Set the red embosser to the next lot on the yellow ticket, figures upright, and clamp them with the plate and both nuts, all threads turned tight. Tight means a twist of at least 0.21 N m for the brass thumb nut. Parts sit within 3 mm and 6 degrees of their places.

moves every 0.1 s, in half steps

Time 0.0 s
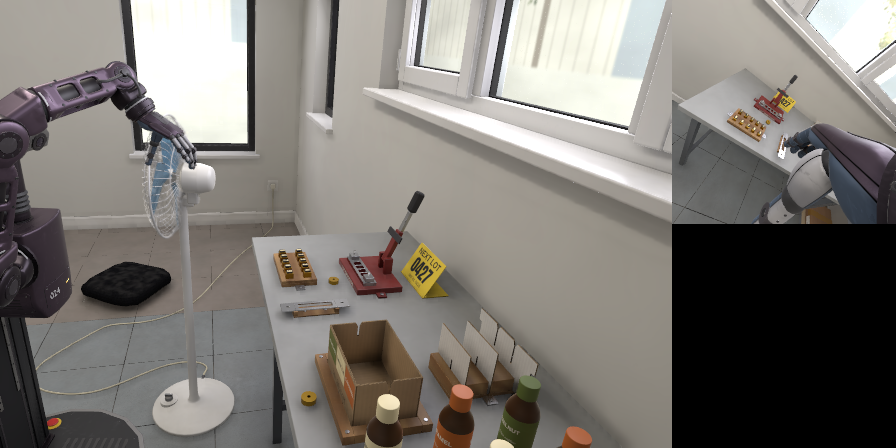C521 R409571512500600500600500506080t513490603i518589604m503590605r489590602l476588586e350549456

R499500502
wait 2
Re499492497
hold
R499502502e499482493
Re499478493
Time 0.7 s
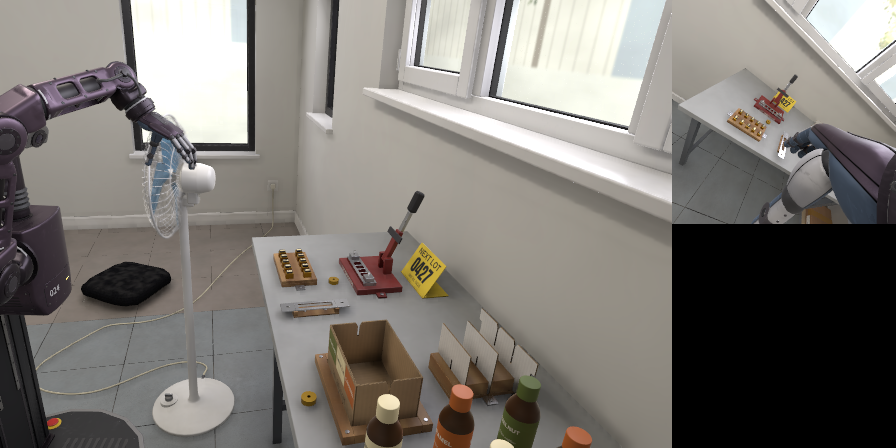C521 R409571512500600500600500506080t513490603i518589604m503590605r489590602l476588586e350547456

Re499474493
Re499474493
Re499472493
Re499468493
Re500466494
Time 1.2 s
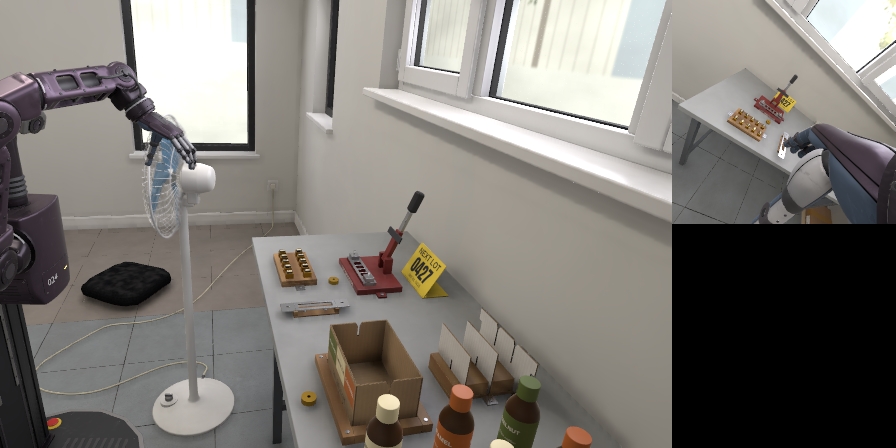C521 R409571512500600500600500506080t513490603i518589604m503590605r489590602l476588586e350540454

Re500462494
Re500460494
Re500458496
Re502458496
Re503458499
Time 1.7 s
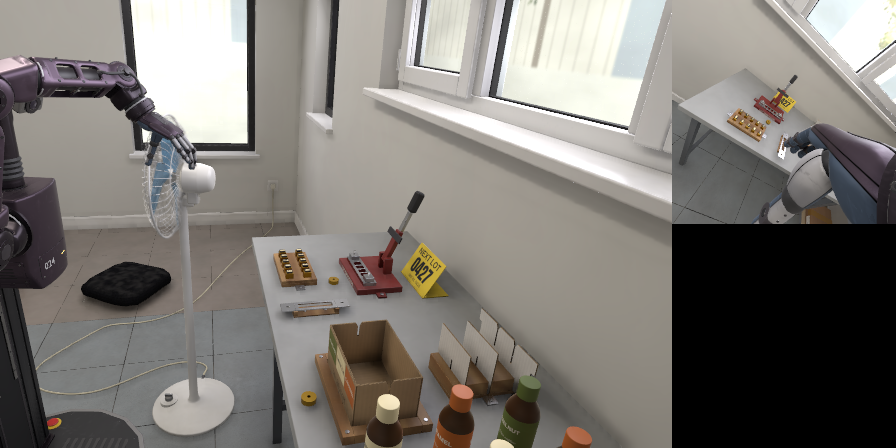C521 R409571512500600500600500506080t513490603i518589604m503590605r489590602l476588586e350529452

Re503458499
Re502458501
Re503458503
Re502458505
Re502458505
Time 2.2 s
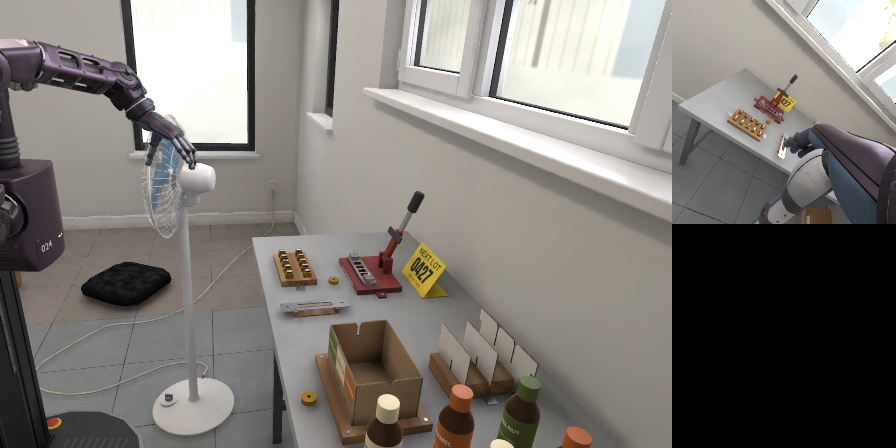C521 R409571512500600500600500506080t513490603i518589604m503590605r489590602l476588586e351518453

Re503458508
Re503458508
Re504458510
Re504458512
Re503458514
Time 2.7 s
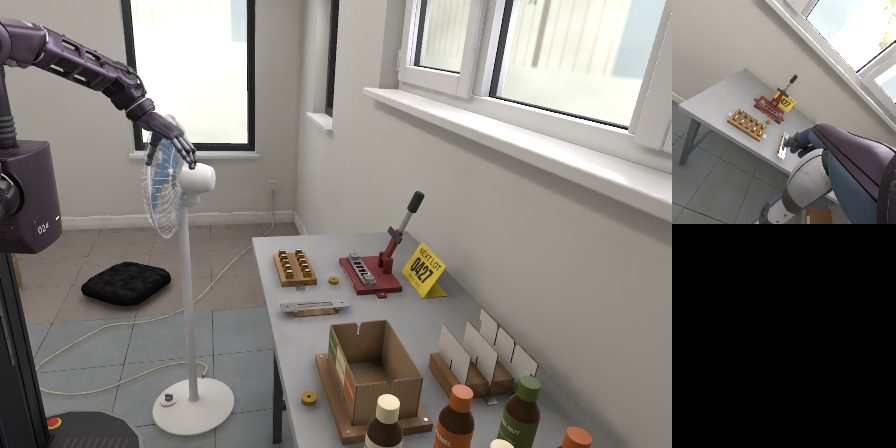C521 R409571512500600500600500506080t513490603i518589604m503590605r489590602l476588586e351508455

Re504458517
Re503456519
Re504456521
Re503458523
Re503458525
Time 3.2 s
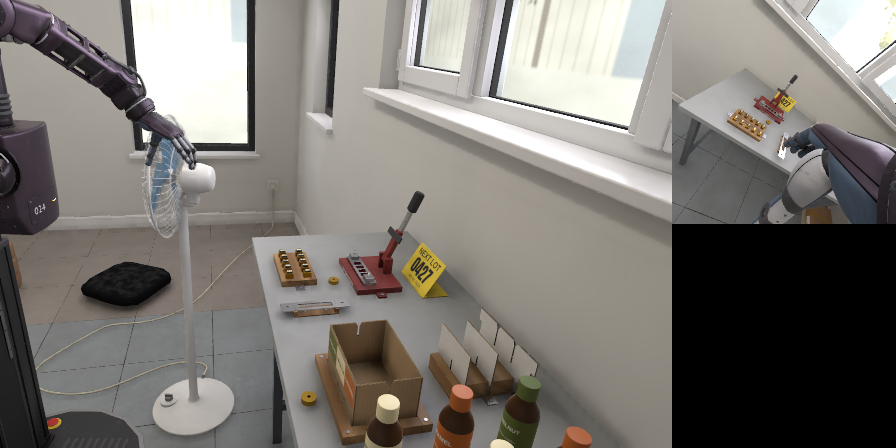C521 R409571512500600500600500506080t513490603i518589604m503590605r489590602l476588586e352496460

Re503464525
R499498502e502470520
Re501476518
Re500480515
Re501484513
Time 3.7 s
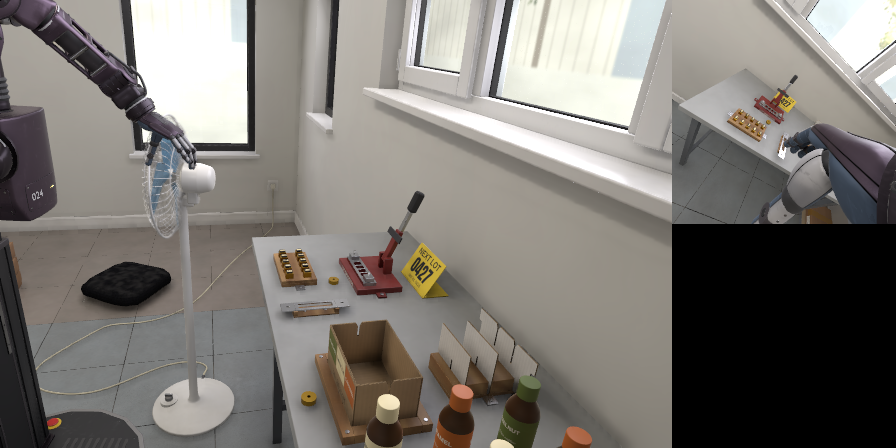C521 R409571512500600500600500506080t513490603i518589604m503590605r489590602l476588586e353489466

hold
Re501490509
hold
hold
hold
hold
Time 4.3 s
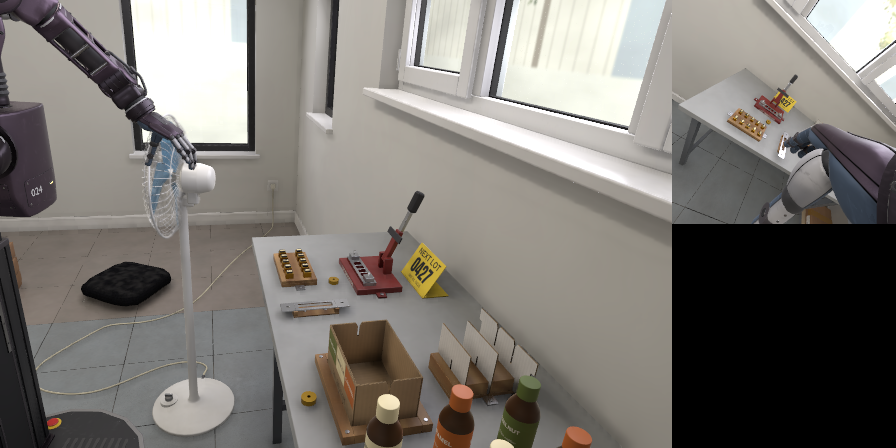C521 R409571512500600500600500506080t513490603i518589604m503590605r489590602l476588586e353487467

hold
Re500490511
R499500502e500482522
Re498476530
Re500474532
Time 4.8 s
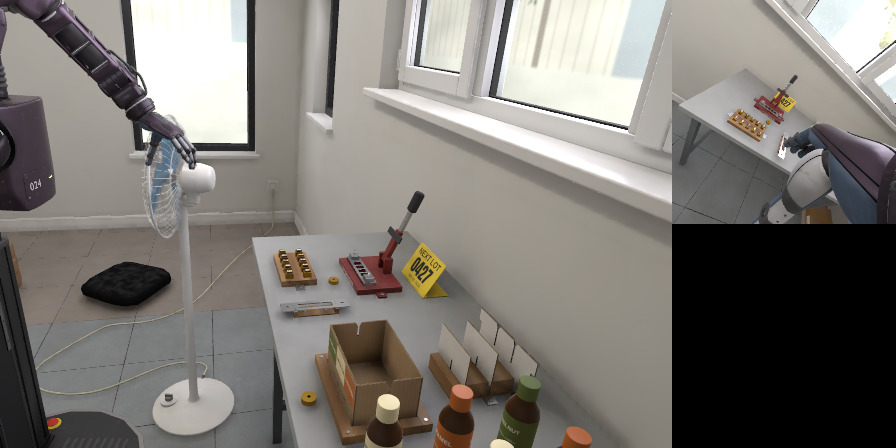C521 R409571512500600500600500506080t513490603i518589604m503590605r489590602l476588586e353484471

Re500476532
R500498500e498482525
Re498490514
hold
hold
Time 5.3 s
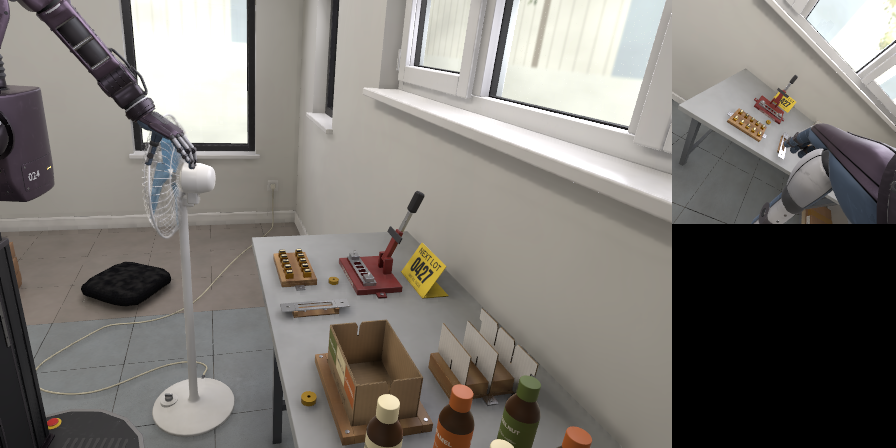C521 R409571512500600500600500506080t513490603i518589604m503590605r489590602l476588586e352480476

hold
R499496502
R499488502e500488500
R499476502e499476502
R499464502e501464503
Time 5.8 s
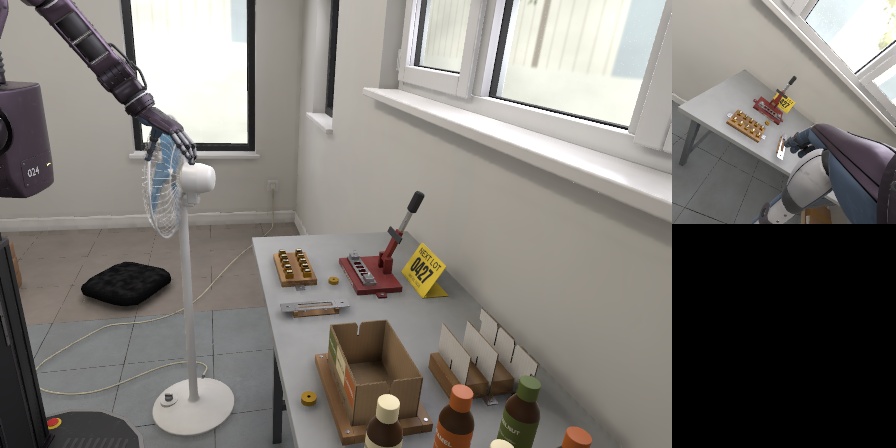C521 R409568512500600500600500506080t513490603i518589604m503590605r489590602l476588586e352478476

R499454502e502456496
R499444502e503452488
R500446500e502452490
R500450500e500454496
R499454502e500456500
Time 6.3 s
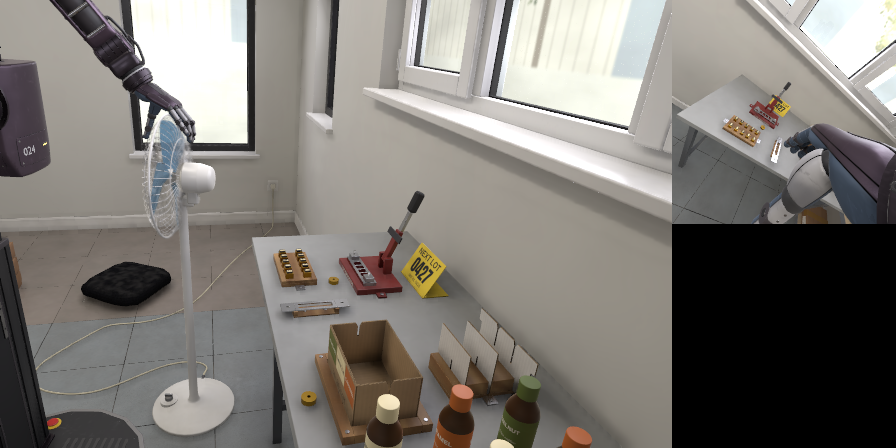C521 R409555512500600500600500506080t513490603i518589604m503590605r489590602l476588586e353466474

R499454502e500456500
R499456502e500456500
R499456502e501456498
R499458502e501456503
R499456502e500456500
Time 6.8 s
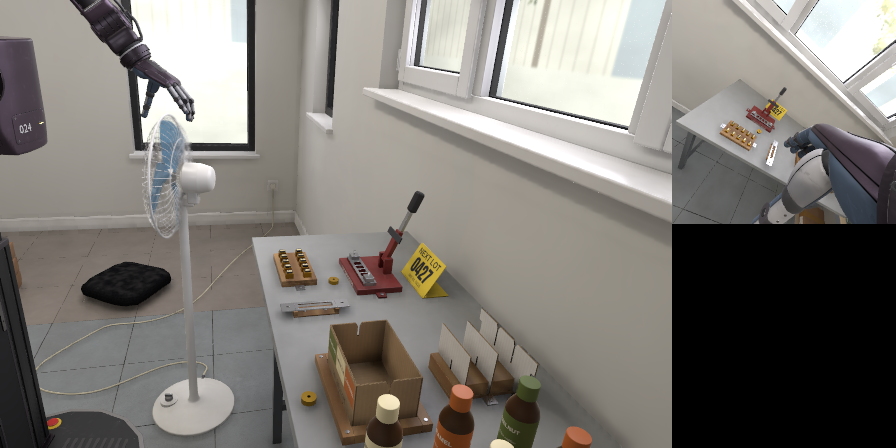C521 R409543512500600500600500506080t513490603i518589604m503590605r489590602l476588586e353454474

R499456502e500456500
R499456502e500456500
R499458502e499456502
R499458502e499458502
R499458502e499458502
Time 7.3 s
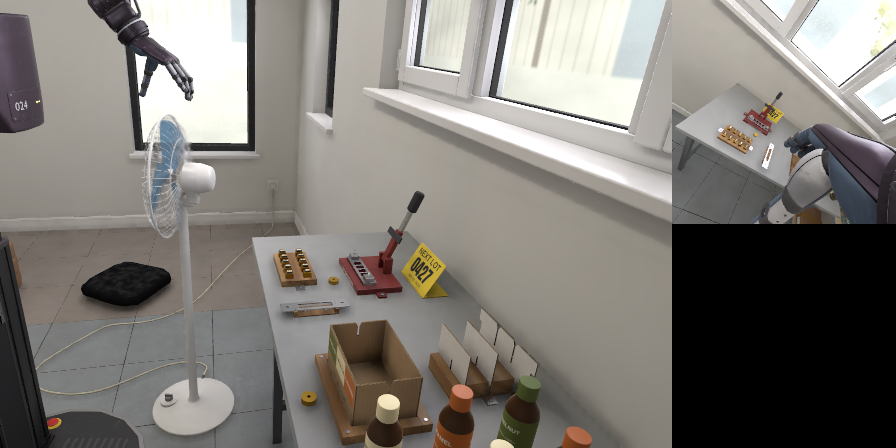C521 R409532512500600500600500506080t513490603i518589604m503590605r489590602l476588586e353443474

R500458500e499458502
R500462500e500458506
R499472502e500462515
R499486502e499478513
hold
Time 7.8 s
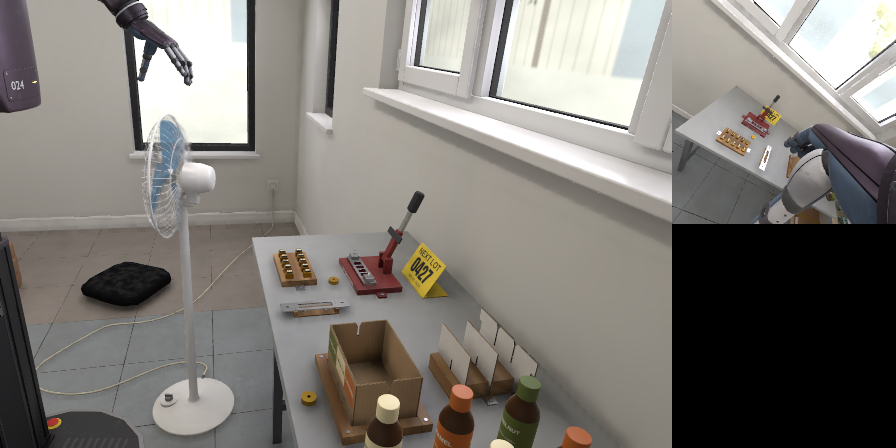C521 R409525512500600500600500506080t513490603i518589604m503590605r489590602l476588586e352433476

hold
hold
hold
R499498502
hold
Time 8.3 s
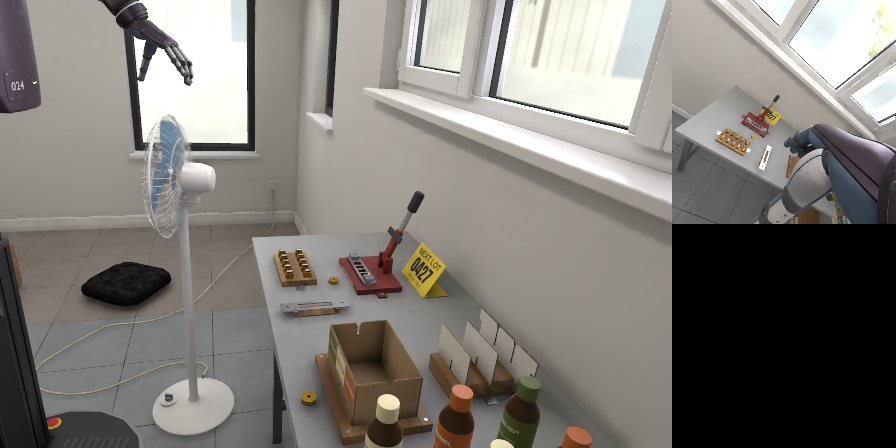C521 R409525512500600500600500506080t513490603i518589604m503590605r489590602l476588586e352434476

Re511500489
Re518500482
hold
hold
hold
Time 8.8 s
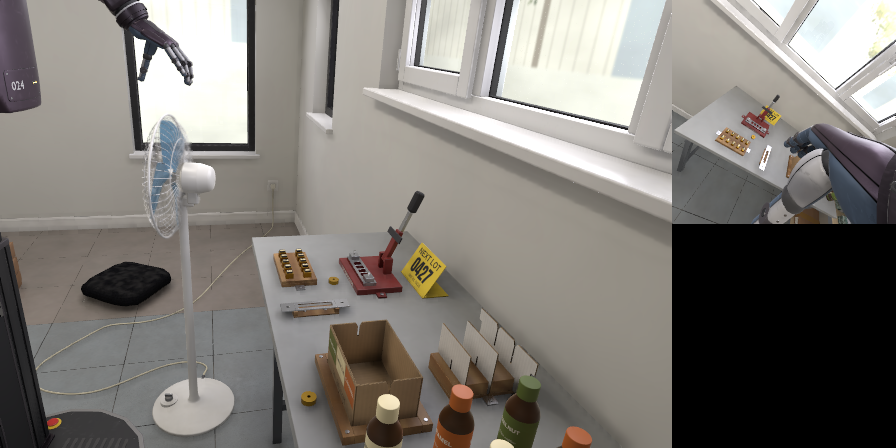C521 R409525512500600500600500506080t513490603i518589604m503590605r489590602l476588586e355434474

hold
B501500501
B506499505
B515497512
B526495520
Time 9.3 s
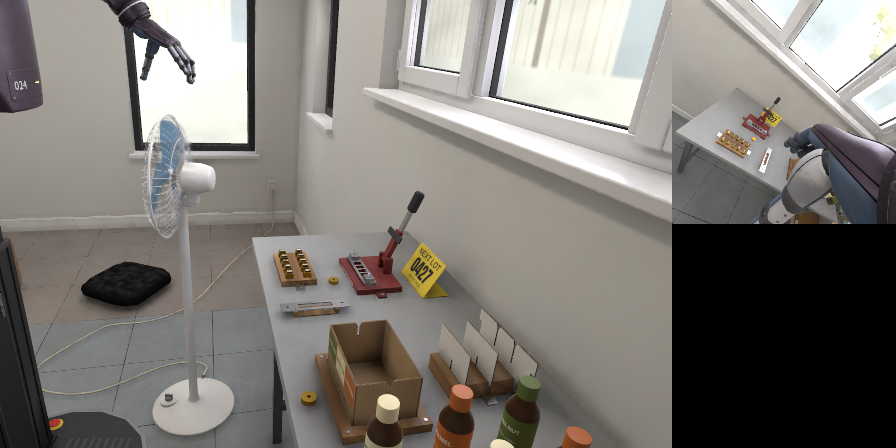C521 R411524514501600500600499508080t513490603i518589604m503590605r489590602l476588586e358434474

B537494528
B546493535
B553492541
B558491545
B562491548
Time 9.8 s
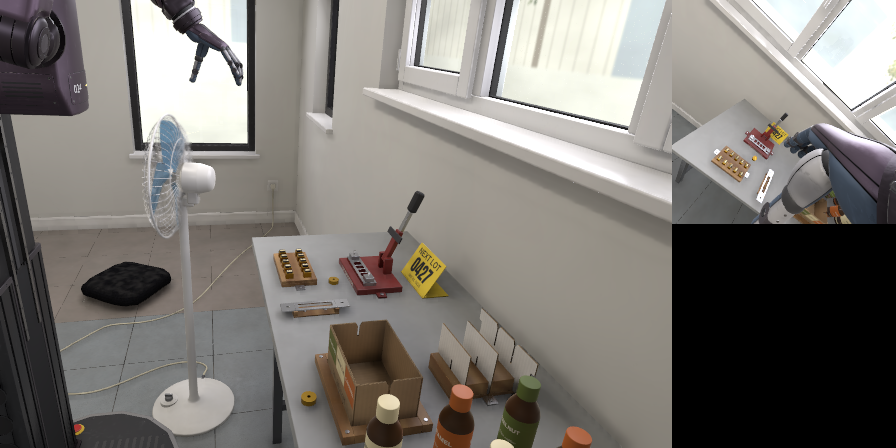C521 R433525525500600500598500520080t513490603i518589604m503590605r489590602l476588586e385434479

B563491550
B564491550
B562492548
B559492545
B553492542
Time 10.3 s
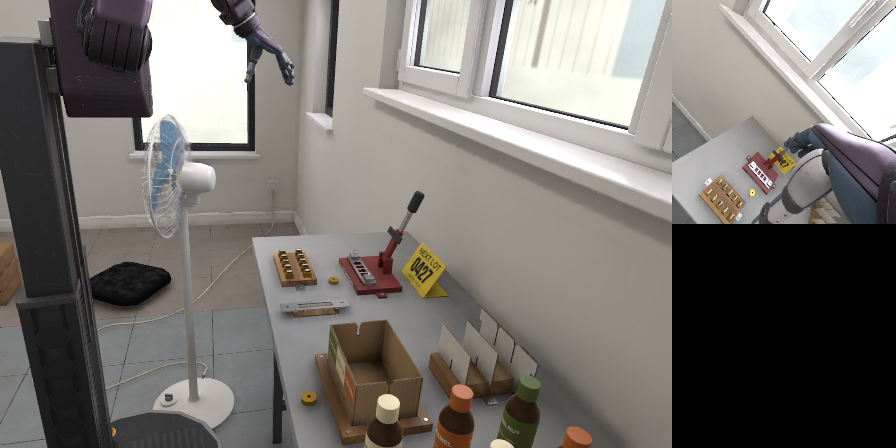C521 R462525547500600500592500539080t513490603i518589604m503590605r489590602l476588586e420434491

B546493537
B537494530
B528495522
B518497514
B508499506
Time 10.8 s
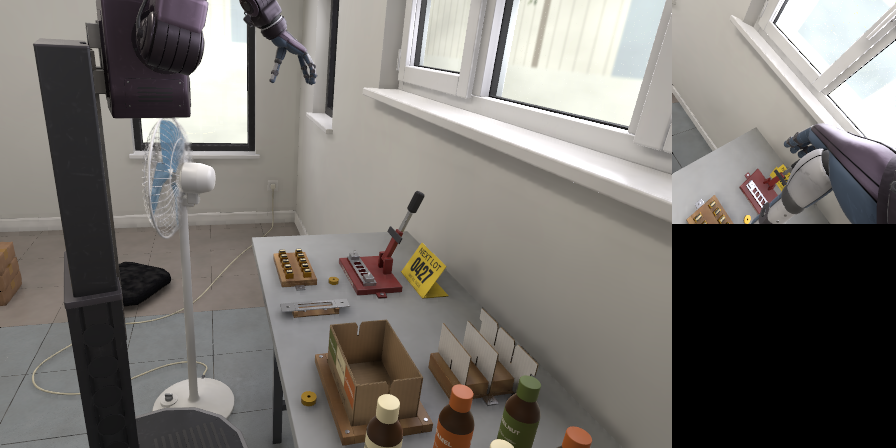C521 R473525558500600500588500547080t513490603i518589604m503590605r489590602l476588586e438433500

hold
hold
hold
hold
hold
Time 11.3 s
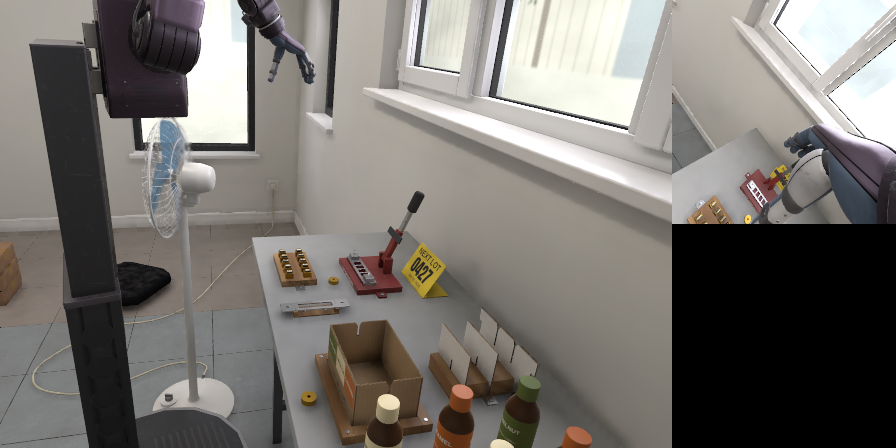C521 R472525558500600500588500547080t513490603i518589604m503590605r489590602l476588586e439434500

hold
Ri501500500r500493501l500499501
Rm501500500r500468497l501483506
Ri502500500m502500500r501447475l505456499
Rr502455458l506447476
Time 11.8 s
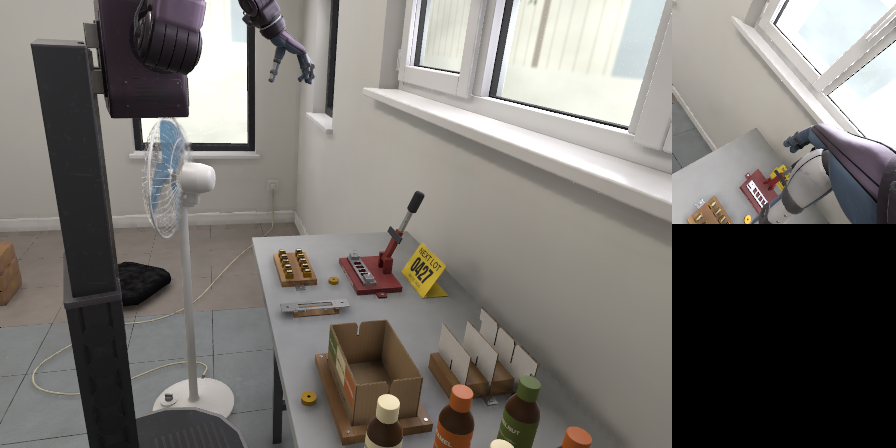C521 R472525558500600500588500547080t513490603i519589604m505590605r491545589l480556590e439434500

Rr501477462l504465460
Rr501495479l501488468
Rr500499494l500500485
Rr500500498l501500498
Rr500501497l500501498
R497504503499498502500l500501498
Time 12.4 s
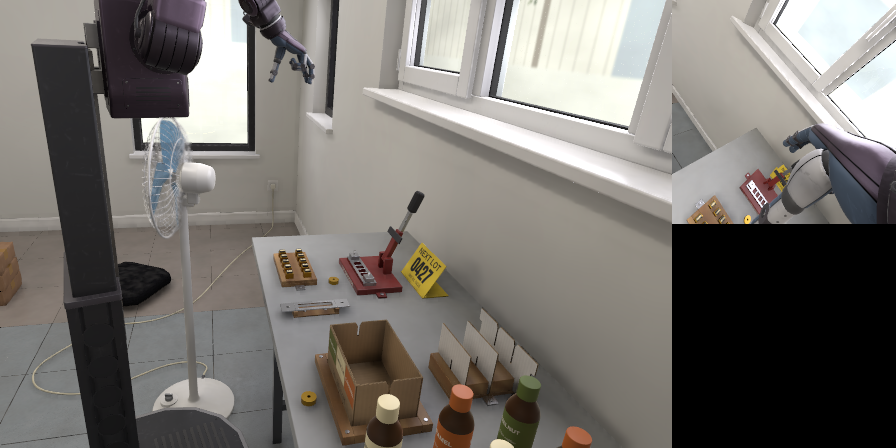C521 R472525558500600500588500547080t513489603i520589604m505590605r491533558l482532552e439434500

R495510507497494503500r500501497e521506502
R492518510494488504500r500500498e536510502
R491526511493482506500e550514504
R489532515494478508500e563522505
R486538518494476508500e576530506
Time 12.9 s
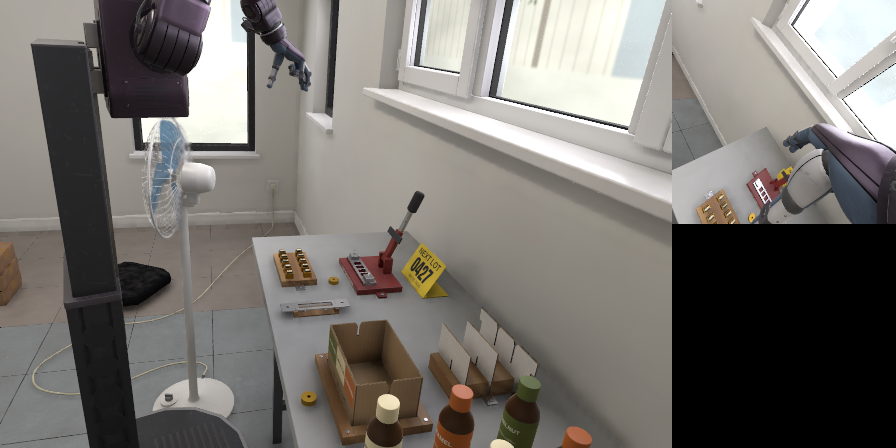C521 R470530560496600495582506557080t513489603i520589604m505590605r491534555l482533550e449437501

R484540522496474509500e585540503
R486542524498470510500e594552503
R487546525500470511500e600566500
R491548527504472510500e603578497
R497548529510474508500e603592493
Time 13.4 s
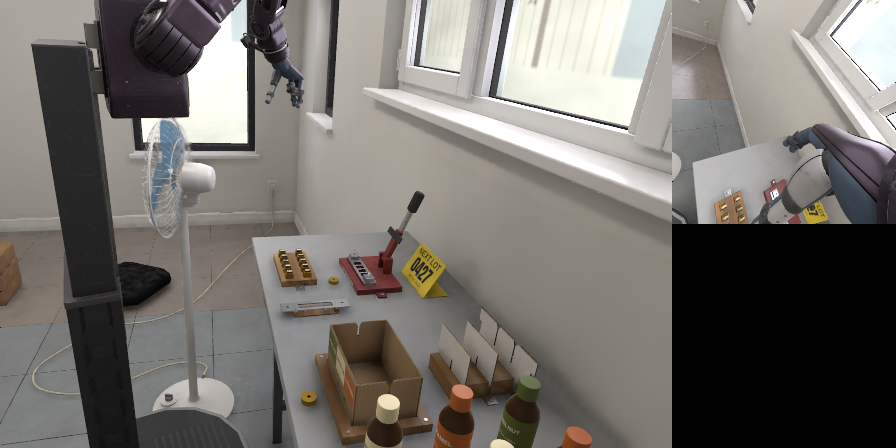C521 R467541566489599492564513575080t513489603i520589604m505590605r491534555l482533550e473451502

R501548529512476507500e596606488
R509552525513482505500e590618481
R519554521516488504500e582630474
R526558515514494502500e570632468
R534564508513500501500e554636464
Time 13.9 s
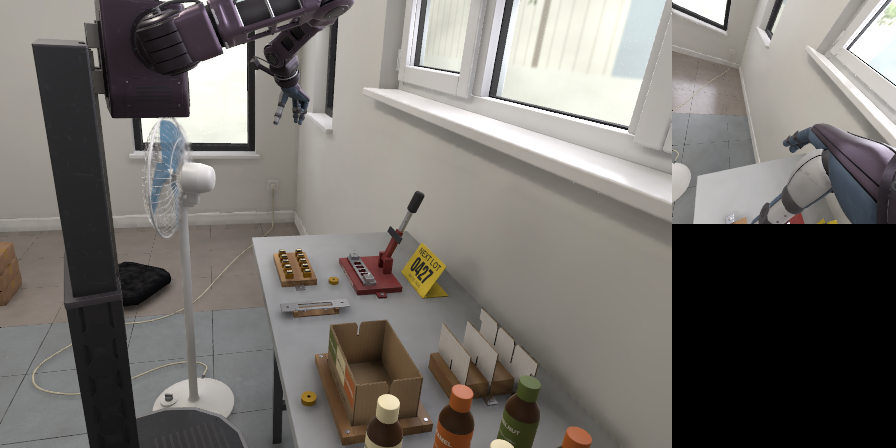C521 R471555572485599501552507585080t513489603i520589604m505590605r491534555l482533550e495482497

R542570498512506498500e539638458
R547574487510510496500e528634449
R547578476505514493500e513626447
R547580465501516492500e502618442
R546580457497518492500e493604445
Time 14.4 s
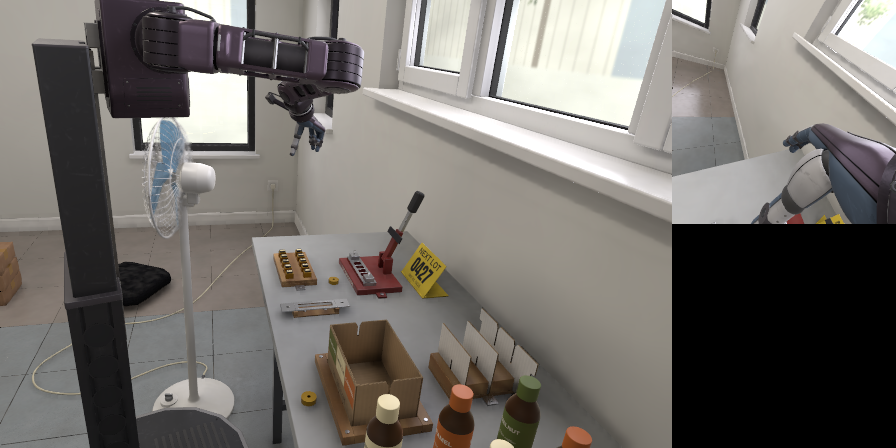C521 R484574568489599509560500580080t513489603i520589604m505590605r491534555l482533550e501515485

R542576451495518491500e486590446
R535574447493516491500e482578449
R528566449493514491500e480566455
R523556451490514492500e479554461
R518544458492512492500e483540469
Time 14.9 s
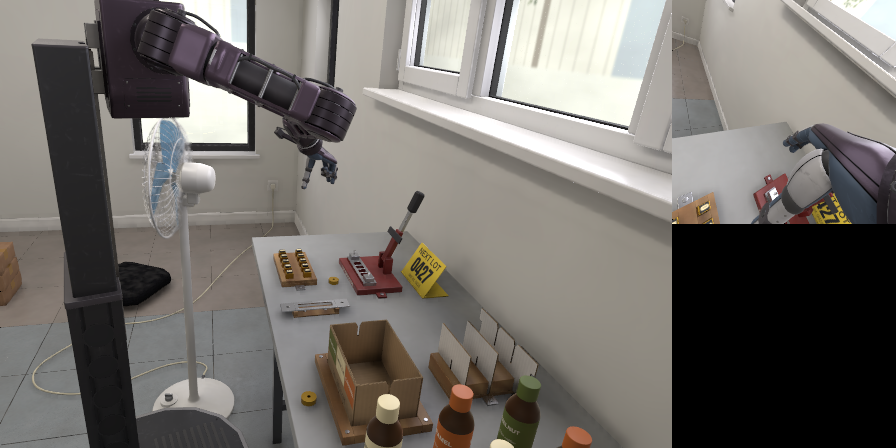C521 R494592555497600504571499571080t513489603i520589604m505590605r491534555l482533550e497534472

R511534468493508495500e487528475
R505522478495504496500e492518484
R500510489e495508491
hold
hold
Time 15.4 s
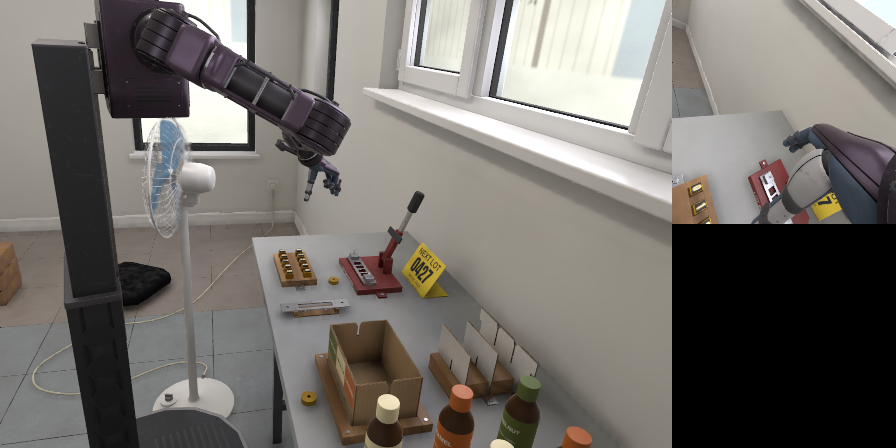C521 R496597549500600500573500568080t513489603i520589604m505590605r491534555l482533550e495538468

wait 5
R495498502
hold
hold
hold
R491512505500508500500t500511501i500486501m500488500
